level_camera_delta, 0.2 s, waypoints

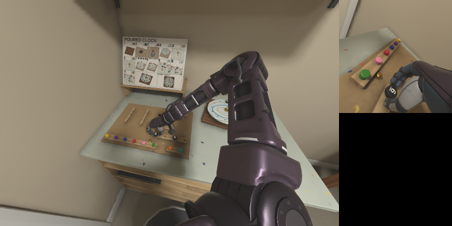R -74 496 362, -7 100 1, -98 -7 21, 31, tips 13 18 104, 20 61 105, 5 61 106, -8 34 55, -18 33 50. Base. Head -34 44. Camera 531, 0 69 72, 100 0 0

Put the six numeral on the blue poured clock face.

R501500500500500500490t500505500i500495500m500494500r500500499l500500500 B500500500
